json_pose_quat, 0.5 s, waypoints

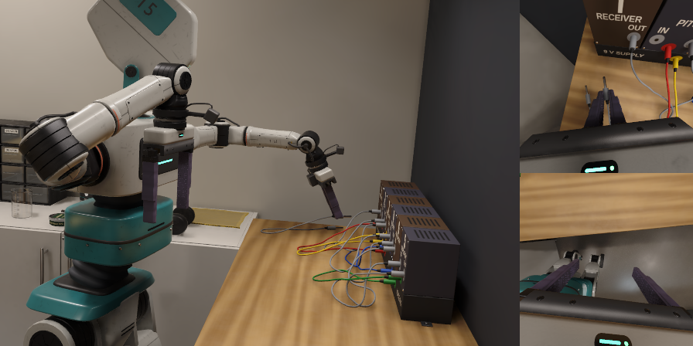R 280 -221 244, 0 0 -100, 0 -100 0, 128. L 446 648 72, 38 23 -90, 51 -86 0, 12. Base. Camera 849 -1320 552, -32 93 -18, 94 34 6
{"right": {"position": [0.280, -0.221, 0.244], "rotation": [0.000, 1.000, 0.000, 0.000], "gripper": 0.128}, "left": {"position": [0.446, 0.648, 0.072], "rotation": [0.059, -0.938, -0.260, -0.220], "gripper": 0.012}, "base": [0.000, 0.000, 0.000]}

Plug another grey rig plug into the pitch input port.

{"left": {"position": [0.516, 0.589, 0.131], "rotation": [0.029, -0.964, -0.137, -0.225], "gripper": 0.000}}
